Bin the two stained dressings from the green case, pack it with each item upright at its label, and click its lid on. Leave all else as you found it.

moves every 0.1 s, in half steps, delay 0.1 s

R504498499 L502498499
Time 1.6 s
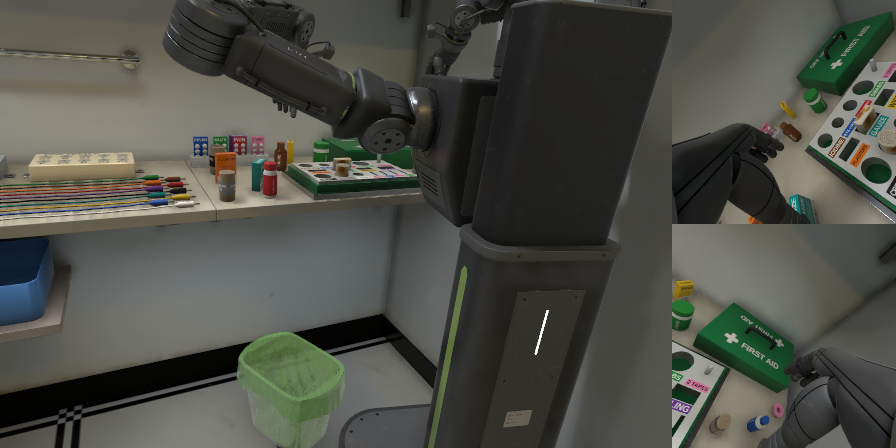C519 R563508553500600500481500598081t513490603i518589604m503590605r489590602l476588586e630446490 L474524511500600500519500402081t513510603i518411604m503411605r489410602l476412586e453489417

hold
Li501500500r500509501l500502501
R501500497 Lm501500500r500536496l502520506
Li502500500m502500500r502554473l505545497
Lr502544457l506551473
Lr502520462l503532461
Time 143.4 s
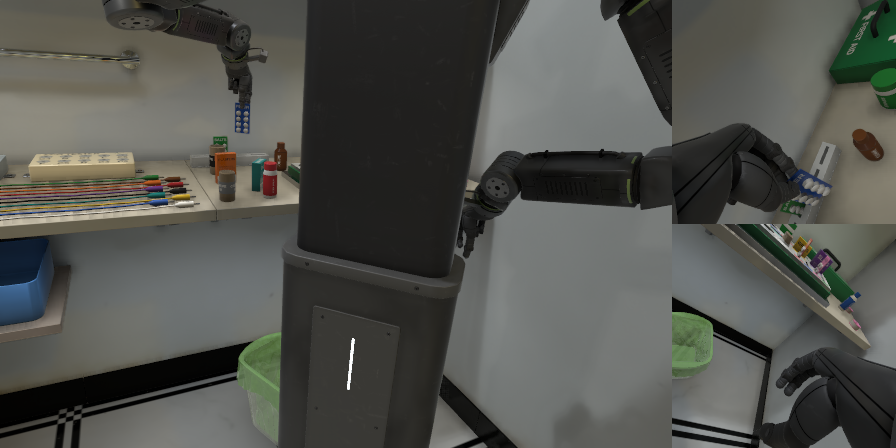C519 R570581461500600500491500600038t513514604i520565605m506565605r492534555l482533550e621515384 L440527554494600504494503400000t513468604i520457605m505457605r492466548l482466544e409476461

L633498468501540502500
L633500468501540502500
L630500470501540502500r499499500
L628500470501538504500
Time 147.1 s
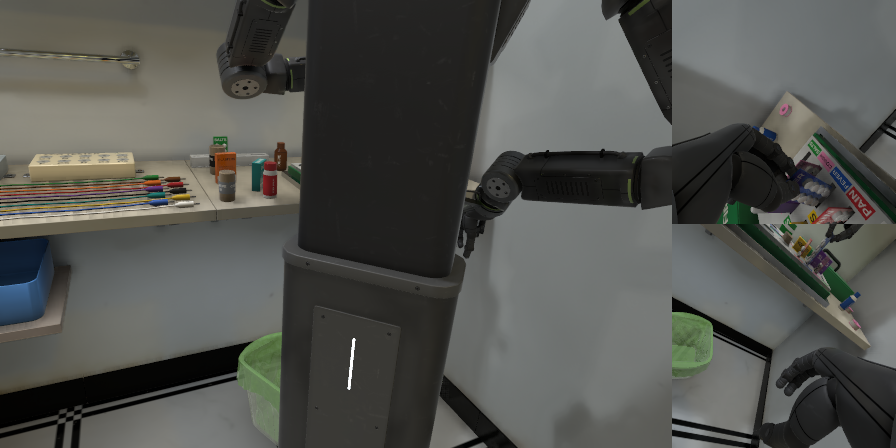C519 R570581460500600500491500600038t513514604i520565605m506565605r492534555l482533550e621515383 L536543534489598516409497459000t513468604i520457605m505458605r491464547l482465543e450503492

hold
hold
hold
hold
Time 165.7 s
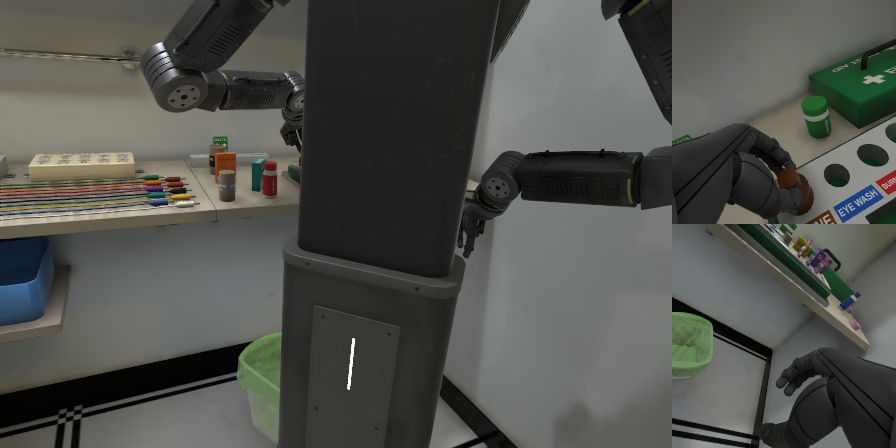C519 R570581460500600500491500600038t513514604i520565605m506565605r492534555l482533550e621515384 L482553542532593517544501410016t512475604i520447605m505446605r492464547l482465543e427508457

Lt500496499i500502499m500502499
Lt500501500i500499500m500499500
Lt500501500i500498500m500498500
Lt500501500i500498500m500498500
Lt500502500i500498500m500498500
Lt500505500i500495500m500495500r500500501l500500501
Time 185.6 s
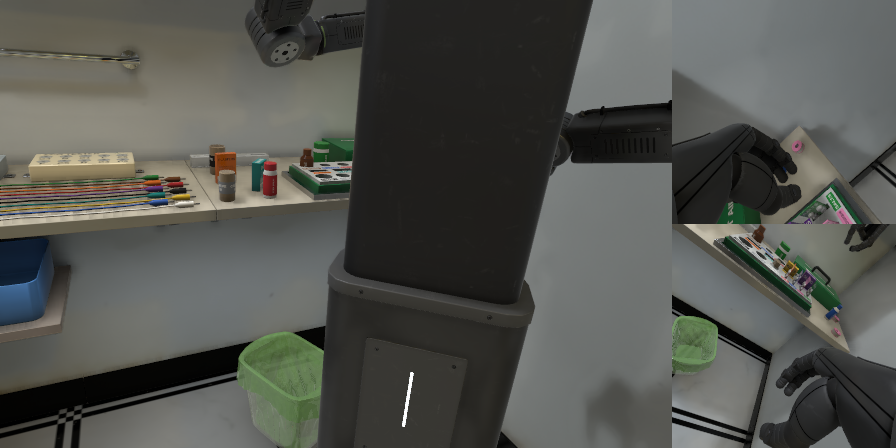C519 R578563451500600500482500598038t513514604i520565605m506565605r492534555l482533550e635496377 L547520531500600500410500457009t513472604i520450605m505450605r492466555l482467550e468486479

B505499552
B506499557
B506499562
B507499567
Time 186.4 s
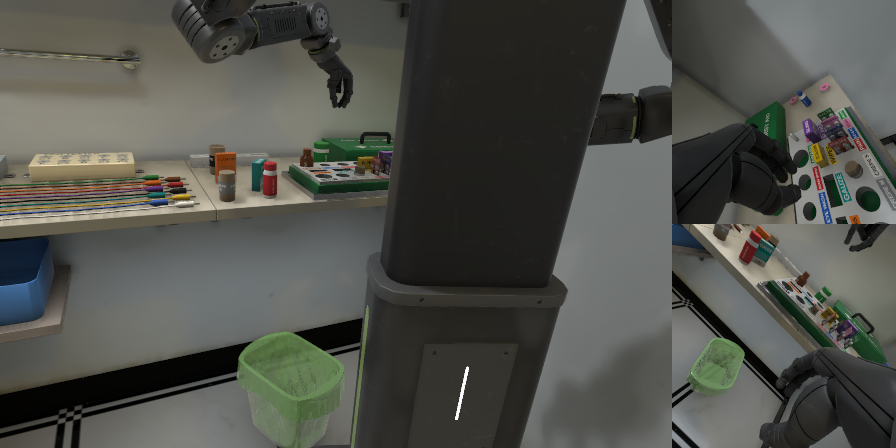C519 R556563468500600500446500584038t513514604i520565605m506565605r492534555l482533550e637496419 L497520530500600500432500426009t513472604i520450605m505450605r492466555l482467550e444486454

B508499583
B509499584
B509499584
B509499584
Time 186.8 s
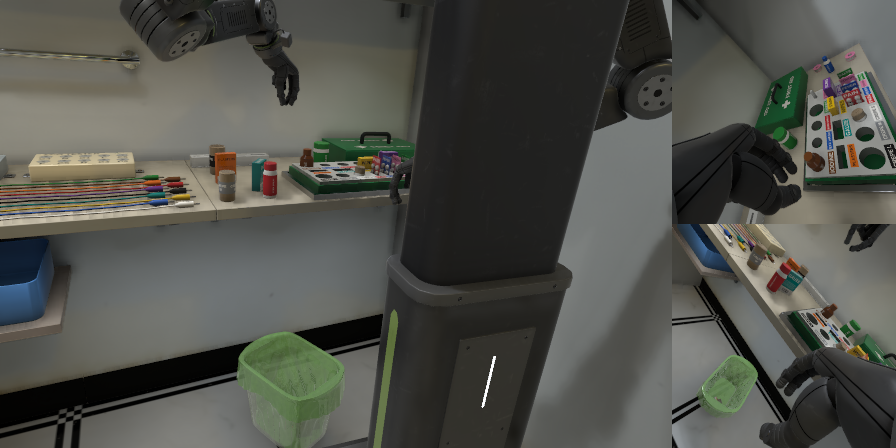C519 R538563473500600500427500568038t513514604i520565605m506565605r492534555l482533550e629496446 L466520519500600500453500412009t513472604i520450605m505450605r492466555l482467550e433486432

B508499583
B508499582
B508499580
B508499577
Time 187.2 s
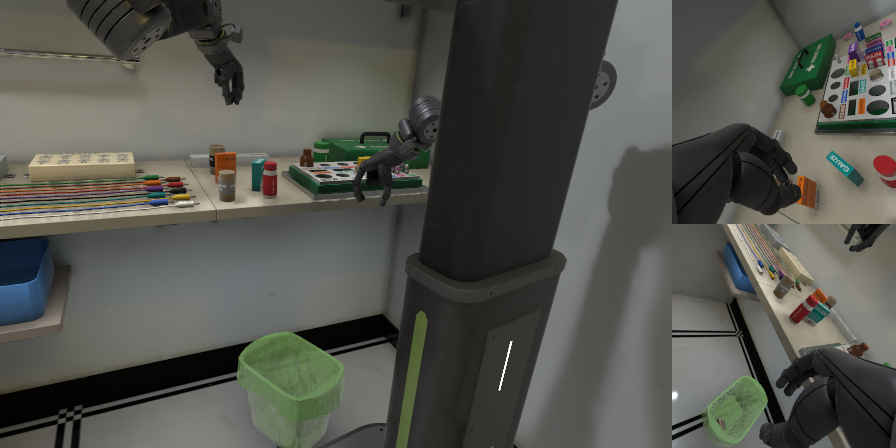C519 R520563475500600500412500548038t513514604i520565605m506565605r492534555l482533550e614496471 L438520501500600500476500403009t513472604i520450605m505450605r492466555l482467550e429486408

B507499573
B507499569
B507499565
B506499560
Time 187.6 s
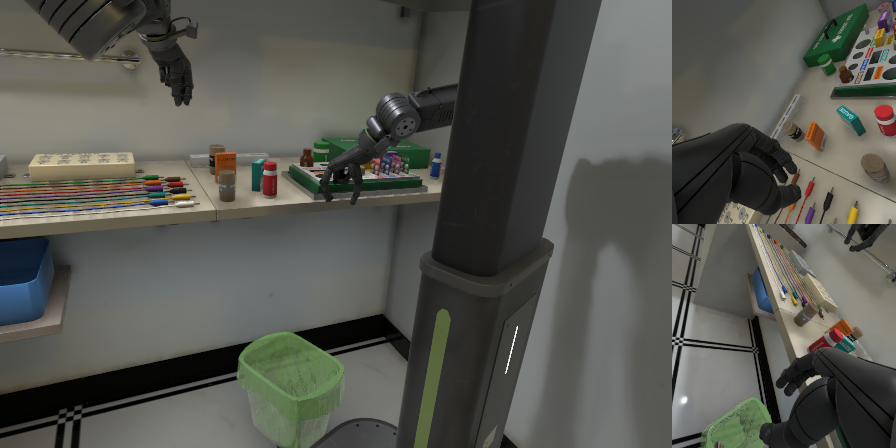C519 R504563472500600500404500528038t513514604i520565605m506565605r492534555l482533550e596496489 L418520480500600500498500400009t513472604i520450605m505450605r492466555l482467550e429486387

B505499555
B505499549
B505499542
B504499535
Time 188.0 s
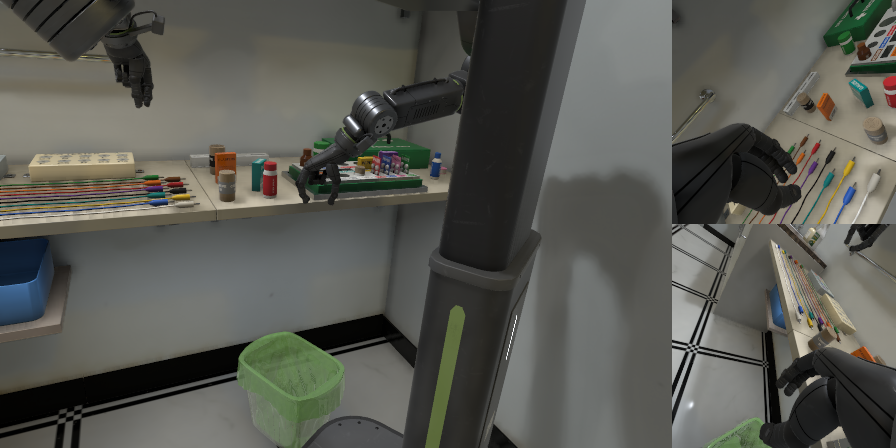C519 R493563468500600500401500512038t513514604i520565605m506565605r492534555l482533550e581496500 L407520462500600500514500401009t513472604i520450605m505450605r492466555l482467550e433486371

B503499529
B502500522
B501500514
B500500507
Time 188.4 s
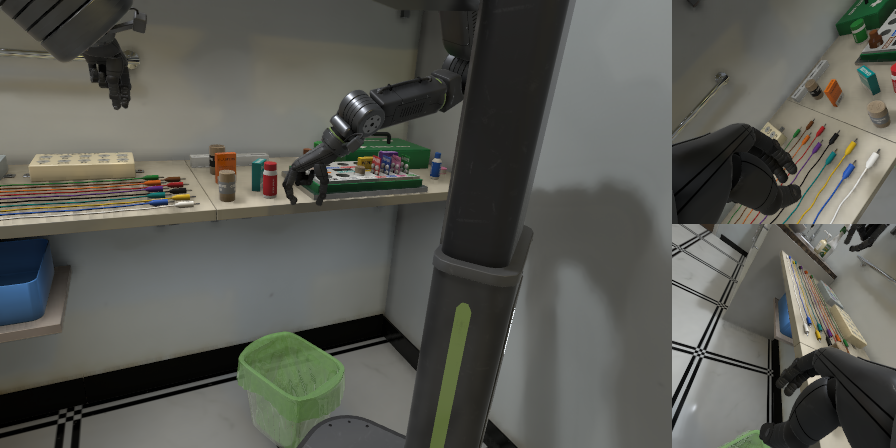C519 R487563465500600500400500504038t513514604i520565605m506565605r492534555l482533550e571496505 L402520453500600500522500402009t513472604i520450605m505450605r492466555l482467550e436486363

hold
hold
hold
hold
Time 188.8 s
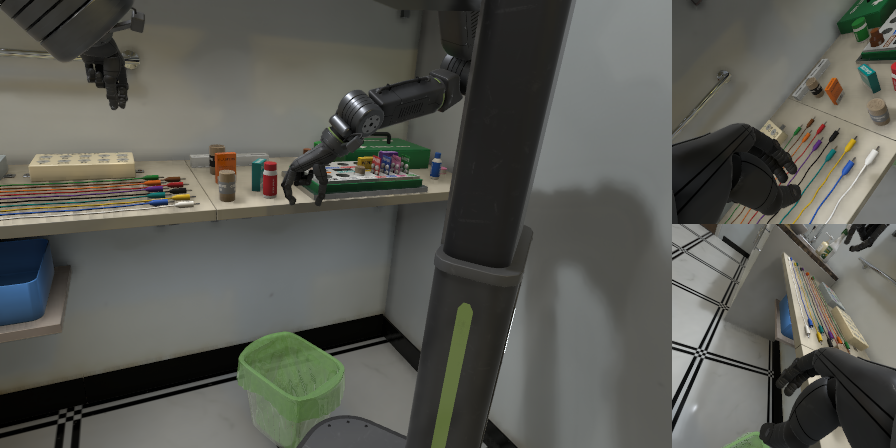C519 R487563465500600500400500504038t513514604i520565605m506565605r492534555l482533550e570496505 L402520452500600500522500403009t513472604i520450605m505450605r492466555l482467550e437486362

hold
R497474503498508501500t500499500i500501500m500501500
R492448512496518501500t500498500i500502500m500503500
R472432534495528504500
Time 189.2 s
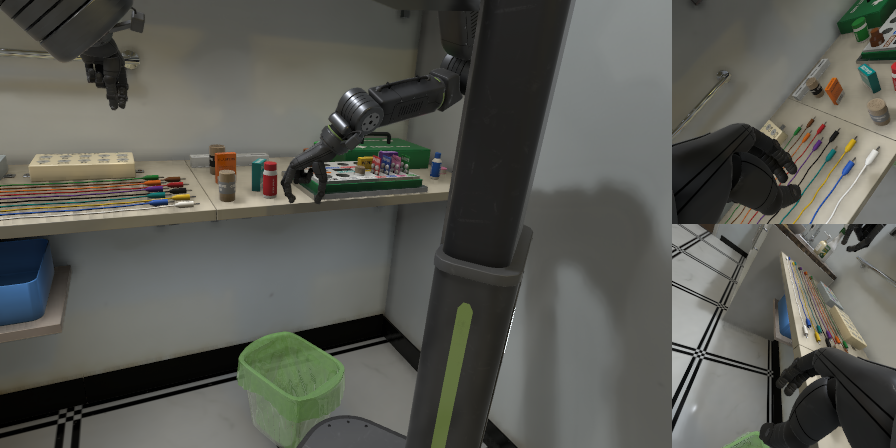C519 R487560465500600499400500506039t513514604i520565605m506565605r492534555l482533550e570496505 L402520452500600500522500403009t513472604i520450605m505450605r492466555l482467550e437486362

R451434555493534505500t500498500
R432448575493536505500
R423460585493534505500
R420468588495534504500e450508519
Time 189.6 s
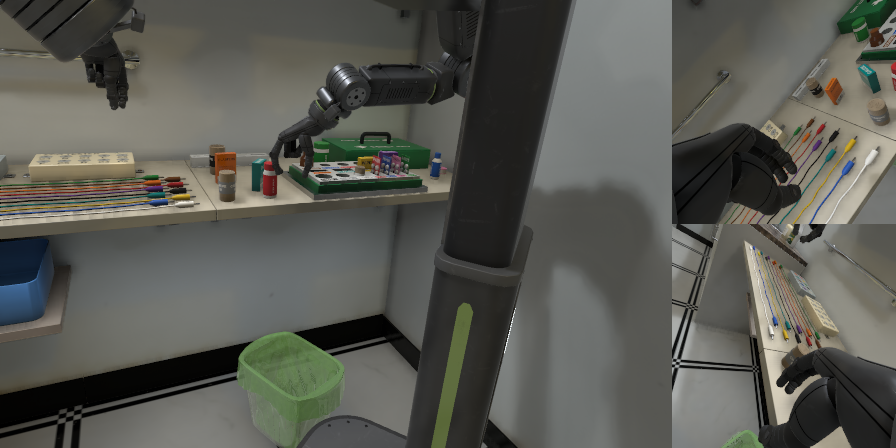C519 R477550475497600495404498526043t513512604i520567605m506567605r492534555l482533550e569496507 L402520452500600500522500403009t513472604i520450605m505450605r492466555l482467550e437486362

R420470588495534504500
R418470589493534505500
R419470591493534505500
R418470589493534505500
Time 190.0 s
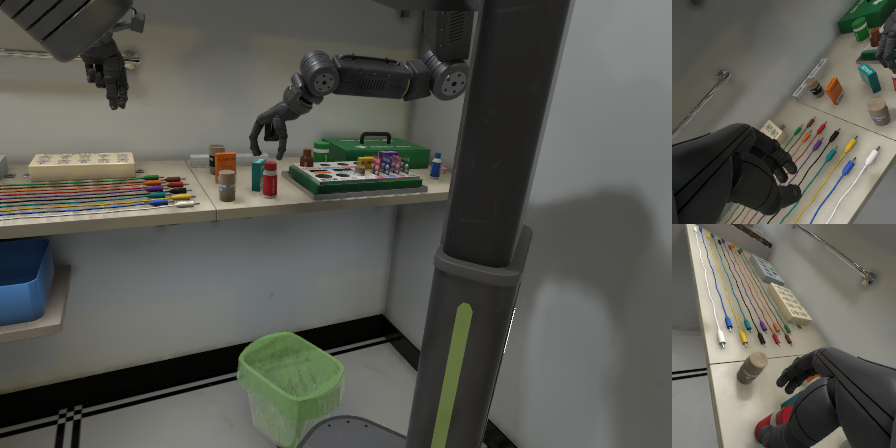C519 R462544491493599492411498546043t513512604i520567605m506568605r492534555l482533550e559498510 L402520452500600500522500403009t513472604i520450605m505450605r492466555l482467550e437486362

R420470588495534504500
R420470588495534504500
R420472588495534504500e421500507
R422480588493534505500
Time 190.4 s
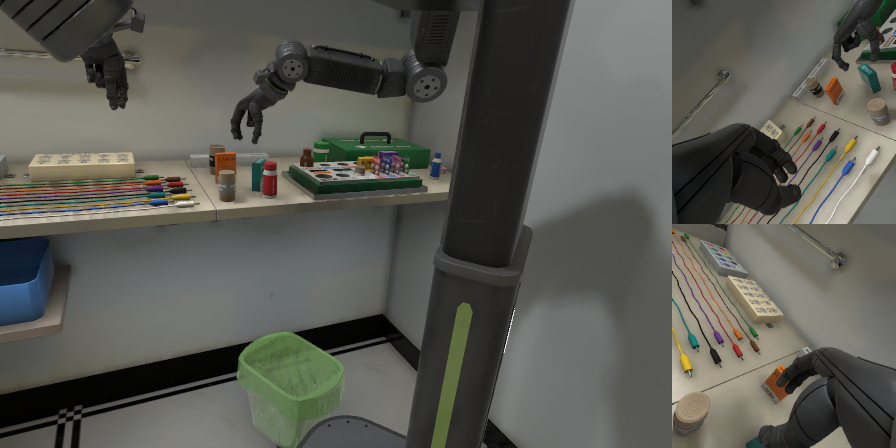C519 R447539507489599490423498563043t513512604i520567605m506568605r492534555l482533550e547499510 L402520452500600500522500403009t513472604i520450605m505450605r492466555l482467550e437486362

R426492582493536505500
R445522562493536505500
R466548539495532504500
R486546518499522503500
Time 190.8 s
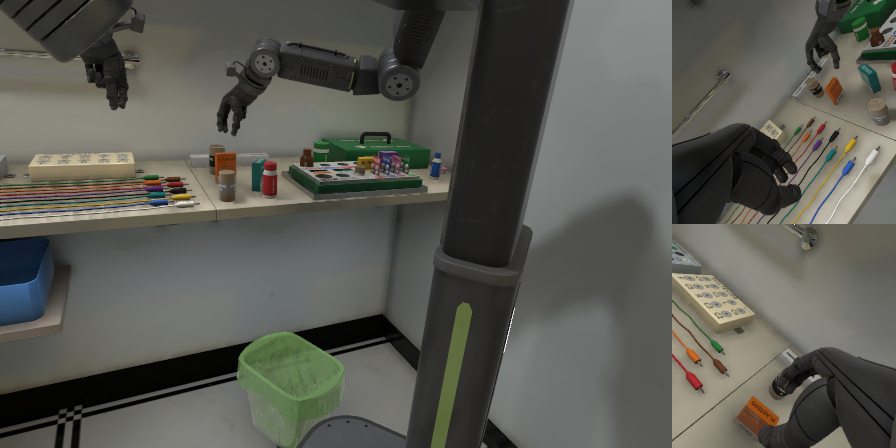C519 R435540520485598487438501579043t513512604i520567605m506568605r492534555l482533550e534499510 L402520452500600500522500403009t513472604i520450605m505450605r492466555l482467550e437486362

R498526505501510502500
hold
hold
hold
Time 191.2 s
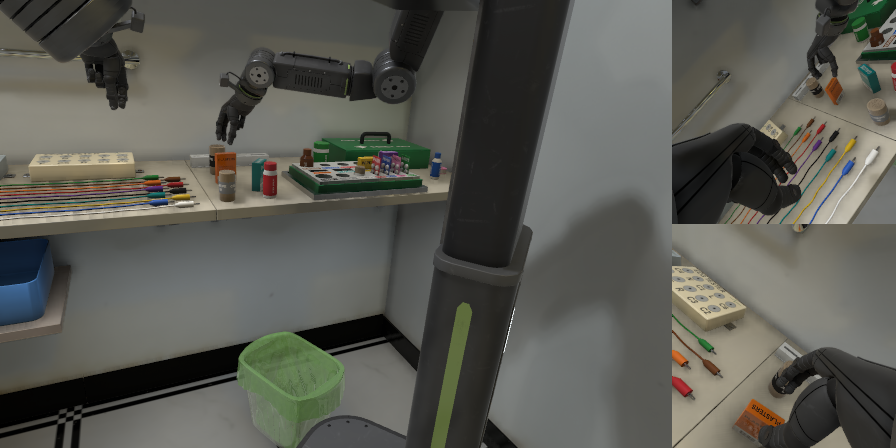C519 R434545522483598488444501583043t513512604i520567605m506568605r492534555l482533550e531501506 L402520452500600500522500403009t513472604i520450605m505450605r492466555l482467550e437486362

R500520500t500503500i500497500m500497500
R500540500t500509500i500491500m500491500
R500554500501498502500t500512500i500488500m500488500
R502552499t500511500i500487500m500487500
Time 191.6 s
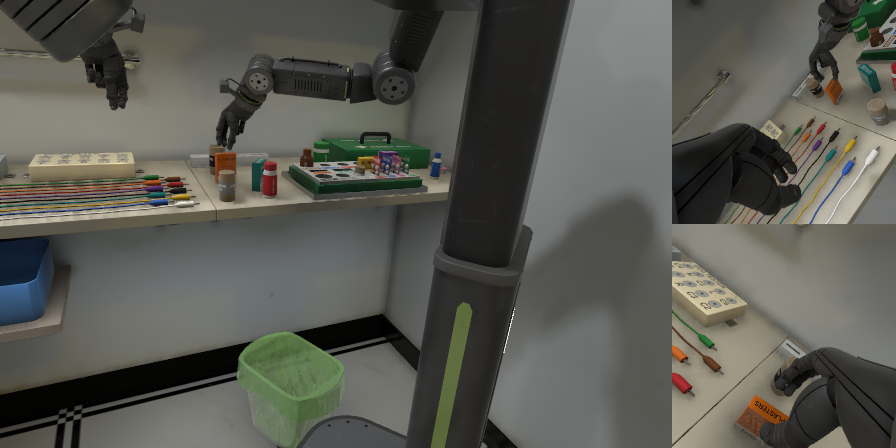C519 R433549522483598488443501582033t513516605i520561606m506562606r492534555l482533550e531502505 L402520452500600500522500403009t513472604i520450605m505450605r492466555l482467550e437486362

R502536499t500511500i500494500
Rt500503500i500494500m500494500
Rt500503500m500496500
Rt500502499i500497499m500498499
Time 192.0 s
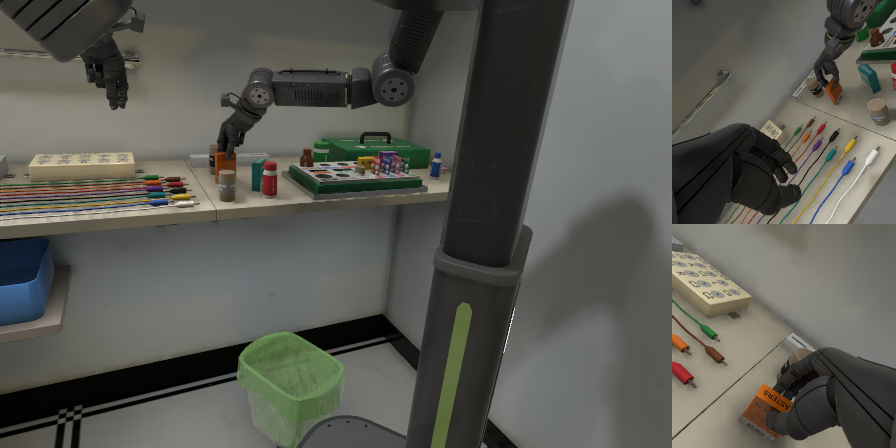C519 R433555522482598488443500582014t513525605i520552606m506552606r492534555l482533550e530503504 L402520452500600500522500403009t513472604i520450605m505450605r492466555l482467550e437486362

Rt501508497i499496498m499497498r500500498l501500499
Rt501513496i499495498m499495497l501500498
Rt501512496r500500497
Ri499494498l500500498
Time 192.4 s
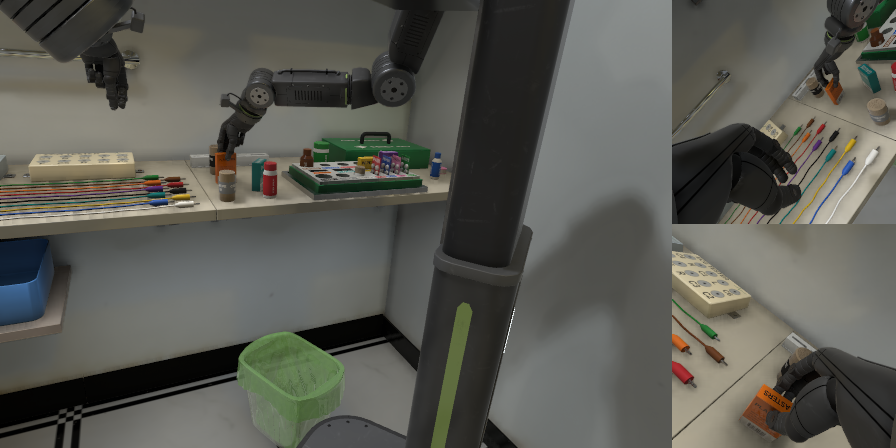C519 R433555522482598488443500582012t513526604i520551605m505551605r492534554l482533548e530503503 L402520452500600500522500403009t513472604i520450605m505450605r492466555l482467550e437486362

Rr500500498l500500498
Rr500500498
hold
R502494499r500500498l500501498
R504468500501502504500
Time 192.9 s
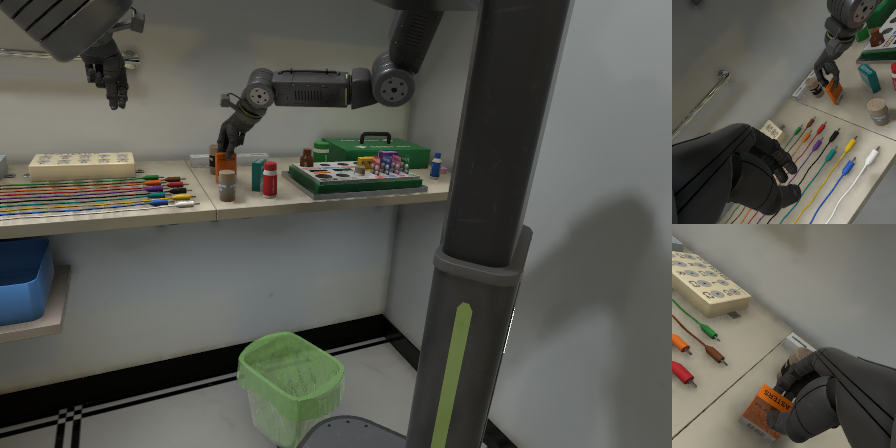C519 R433555522482598488443500582012t513527604i520551605m505551605r492533551l482533546e530503503 L402520452500600500522500403009t513472604i520450605m505450605r492466555l482467550e437486362

R513438501502502510500
R537414503503506514500r500501498l500501498e552492525
R562404506503506514500
R592414510502508512500
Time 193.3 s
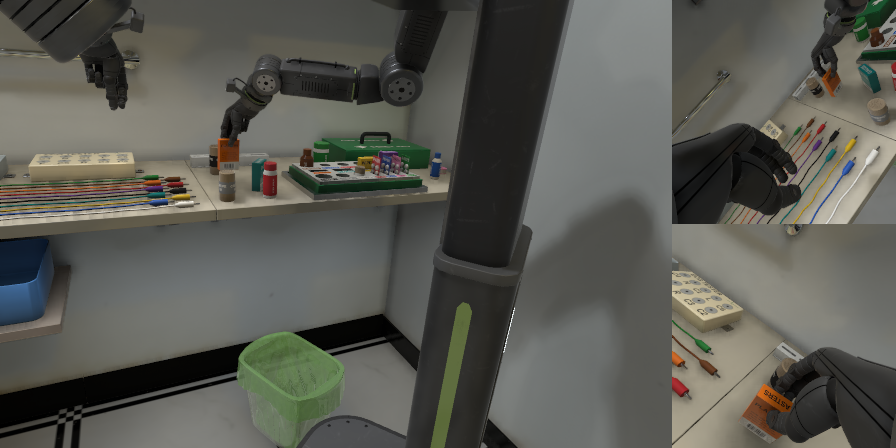C519 R437544523477597490445495583012t513527604i520551605m505551605r492534549l482535544e535502505 L402520452500600500522500403009t513472604i520450605m505450605r492466555l482467550e437486362

R612430513501508508500
R623446515500508504500r500501499
R629456517498508501500
R631460516
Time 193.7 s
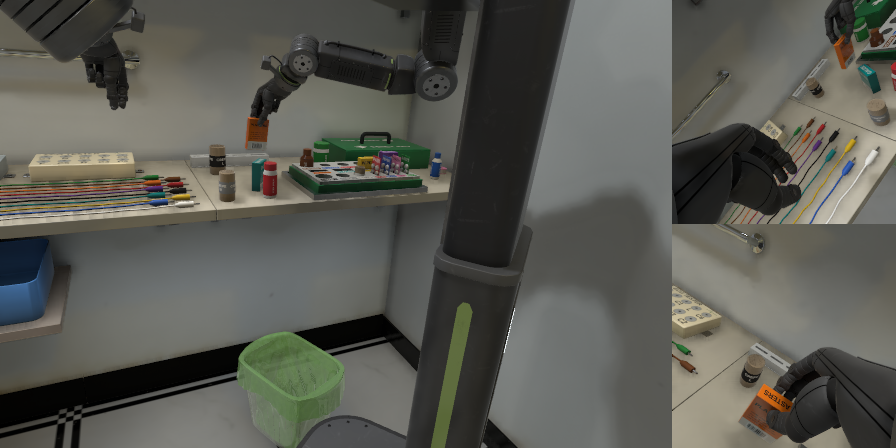C519 R456532525471595492449492586012t513527604i520551605m505551605r492535548l482535543e554498510 L402520452500600500522500403009t513472604i520450605m505450605r492466555l482467550e437486362

R632464516499506498500e623424524
R632472516499508496500e619412519
R628484515497508493500
R601512511497508486500
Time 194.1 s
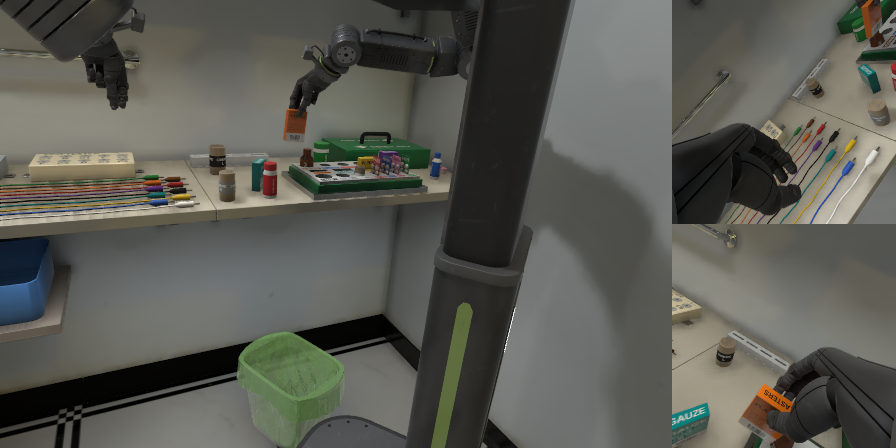C519 R479526529472596492453493588012t513527604i520551605m505551605r492535547l482535543e576486514 L402520452500600500522500403009t513472604i520450605m505450605r492466555l482467550e437486362

R569538508497506480500
R538538505
R518522502498502490500
hold
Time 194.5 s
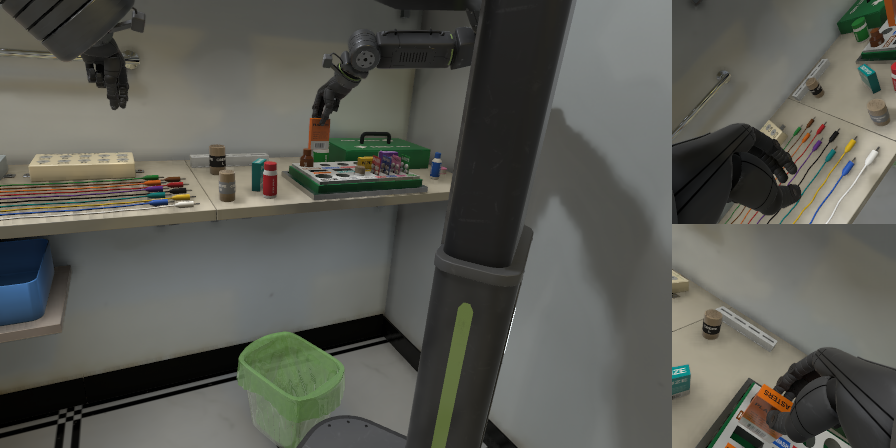C519 R491532530480598491456499590012t513527604i520551605m505551605r492535547l482535543e585478514 L402520452500600500522500403009t513472604i520450605m505450605r492466555l482467550e437486362

hold
R501498497
hold
R501502497
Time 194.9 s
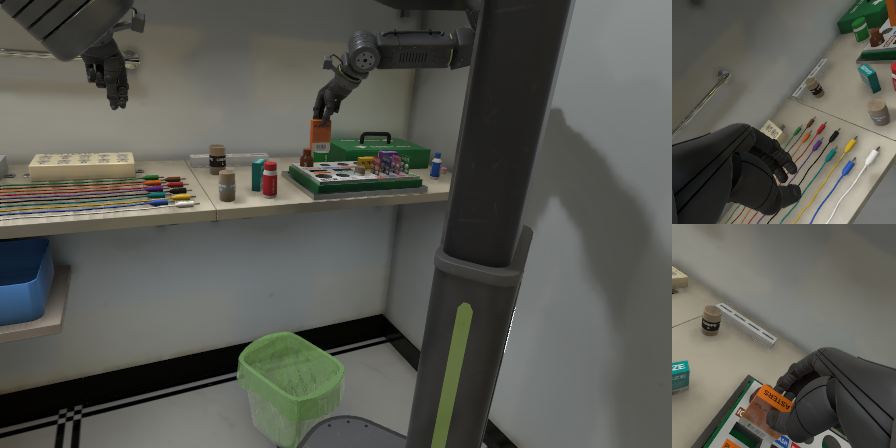C519 R491532530481598491456500590012t513527604i520551605m505551605r492535547l482535543e586478514 L402520452500600500522500403009t513472604i520450605m505450605r492466555l482467550e437486362

R502520499t500510497m500495498r499501500
R504542499
R504556499
R503556497e493526481
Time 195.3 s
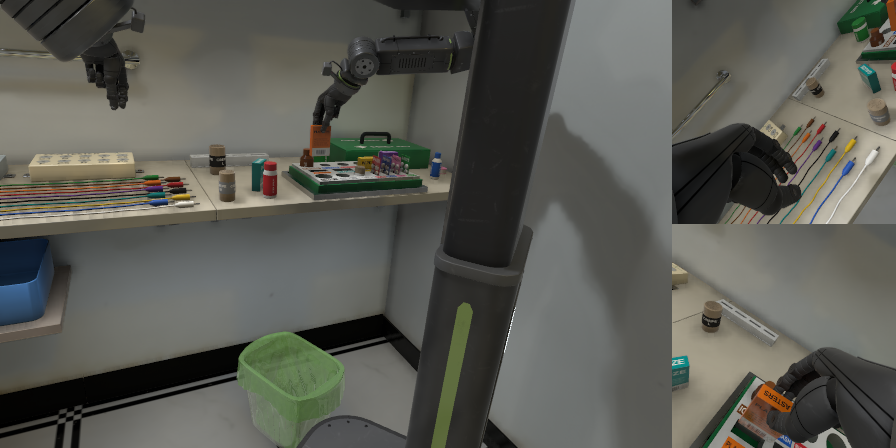C519 R491537531481598491456500590012t512527604i520550605m505551605r491536547l482535543e585480513 L402520452500600500522500403009t513472604i520450605m505450605r492466555l482467550e437486362

R503538497e494518490
R501518497e496508495
Re497502499
hold
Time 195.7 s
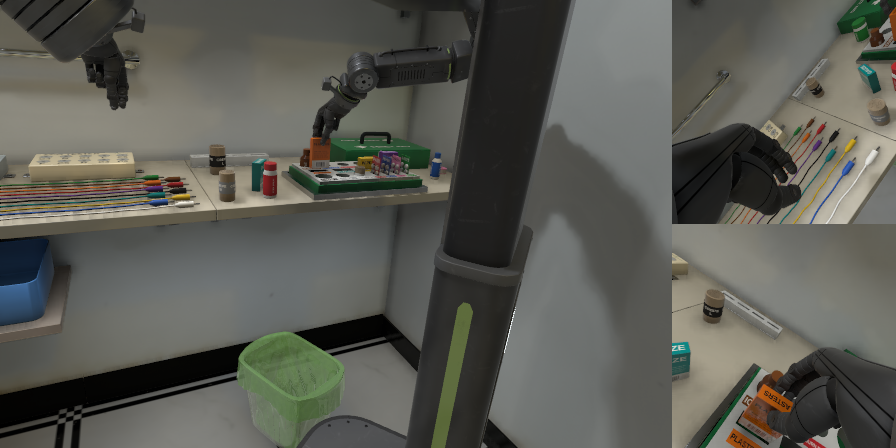C519 R491543530481598491456500590012t512527604i520550605m505551605r491536547l482535543e584483510 L402520452500600500522500403009t513472604i520450605m505450605r492466555l482467550e437486362

hold
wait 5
R504500499503502501500
R504502499
R501504497503502501500
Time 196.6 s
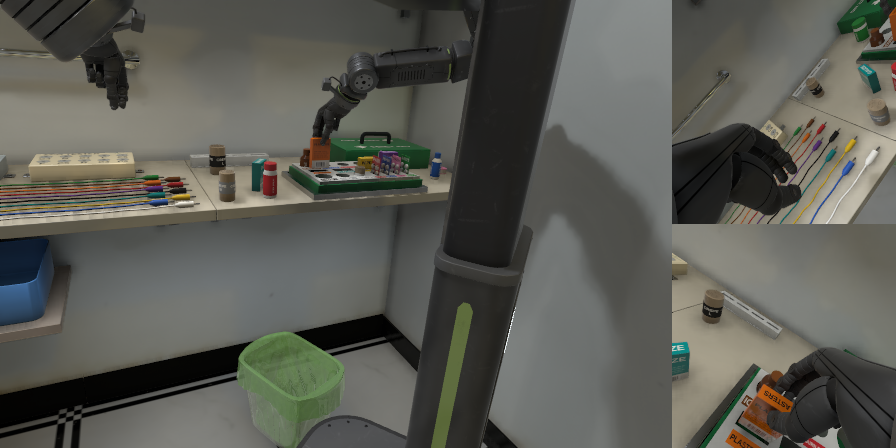C519 R492543531481598491456499590012t512527604i520550605m505551605r491536547l482535543e584483510 L402520452500600500522500403009t513472604i520450605m505450605r492466555l482467550e437486362

R501508497
R501510497
R502512499
R502512499
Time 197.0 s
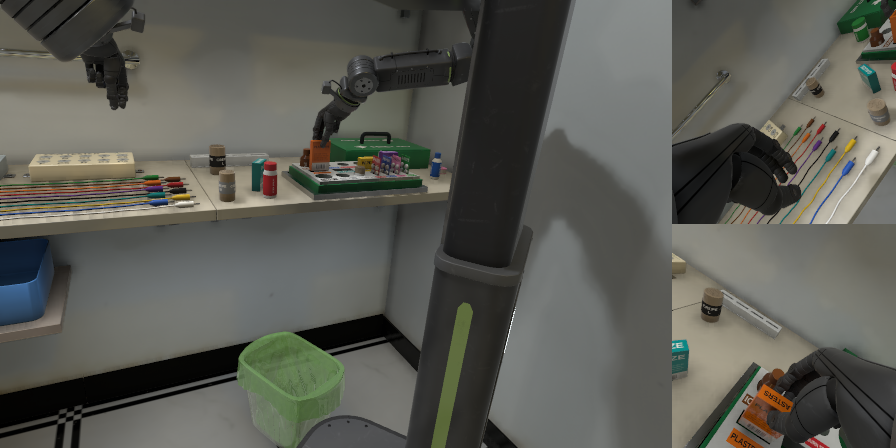C519 R492545530481598492457499590012t512527604i520550605m505551605r491536547l482535543e584484509 L402520452500600500522500403009t513472604i520450605m505450605r492466555l482467550e437486362

R502512499
R501512497
R501512497
R501512497
